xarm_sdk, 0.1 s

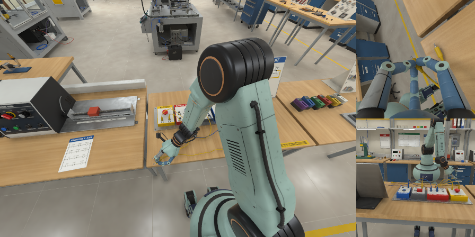R 244 276 72, -28 66 -70, 28 -64 -72, 5, tips 0 -8 143, 11 3 144, -12 2 144. Base. Camera 45 200 716, 58 -8 -81, -14 -99 0
arm.set_servo_cartesian([244.1, 275.6, 72.1, -134.2, -0.3, 23.2])
arm.set_gripper_position(30)
arm.move_thumb(0.0, -8.0, 142.5)
arm.move_index(11.4, 2.9, 144.4)
arm.move_middle(-11.5, 2.4, 144.5)
base.move(0.0, 0.0, 0.0)

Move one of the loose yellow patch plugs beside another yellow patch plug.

arm.set_servo_cartesian([274.2, 288.7, 67.6, -133.4, -0.4, 18.7])
arm.set_gripper_position(0)
arm.move_thumb(0.0, -6.9, 141.7)
arm.move_index(0.5, 0.0, 139.3)
arm.move_middle(-0.5, 0.4, 138.7)
